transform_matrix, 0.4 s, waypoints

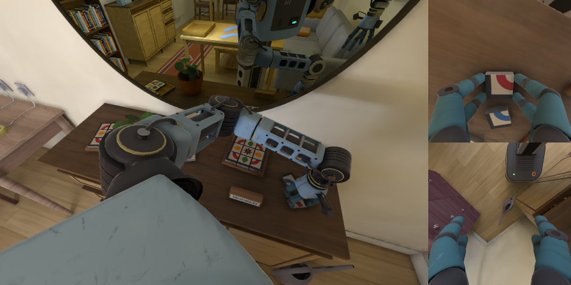R 364 -304 230, 0 0 -100, 0 100 0, 112, tips 19 -66 131, 19 66 131, -19 66 131, -19 -66 131. L 461 96 20, 0 0 -100, -88 47 0, 45, tips 19 30 131, 19 -31 131, -19 -31 131, -19 30 131. Base. Head 58 50. Camera 94 64 589, 34 54 -77, 85 -53 0
right matrix: -1.000 0.001 -0.002 0.364 0.001 1.000 0.002 -0.304 0.002 0.002 -1.000 0.230; gripper: 0.112; thumb: 0.019 -0.066 0.131; index: 0.019 0.066 0.131; middle: -0.019 0.066 0.131; ring: -0.019 -0.066 0.131
left matrix: -0.466 -0.885 0.003 0.461 -0.885 0.466 0.003 0.096 -0.004 -0.001 -1.000 0.020; gripper: 0.045; thumb: 0.019 0.030 0.131; index: 0.019 -0.031 0.131; middle: -0.019 -0.031 0.131; ring: -0.019 0.030 0.131
base: 0.000 0.000 0.000
head: 1.007 0.871

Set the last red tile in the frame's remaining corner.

left matrix: -0.466 -0.885 0.003 0.460 -0.885 0.466 0.003 0.096 -0.004 -0.001 -1.000 0.032; gripper: 0.027; thumb: 0.019 0.018 0.129; index: 0.019 -0.013 0.127; middle: -0.019 -0.013 0.127; ring: -0.019 0.013 0.127
head: 1.004 0.871
